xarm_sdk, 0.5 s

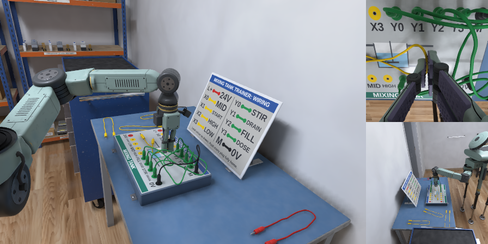R 712 7 116, 0 0 -100, -32 -95 0, 2. Base. Camera 219 -511 560, 67 61 -43, 69 -72 6
arm.set_servo_cartesian([711.8, 6.6, 116.1, -179.8, -0.1, -18.9])
arm.set_gripper_position(12)
base.move(0.0, 0.0, 0.0)

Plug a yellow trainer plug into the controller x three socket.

arm.set_servo_cartesian([709.2, -1.0, 106.2, -180.1, 0.3, -18.9])
arm.set_gripper_position(176)
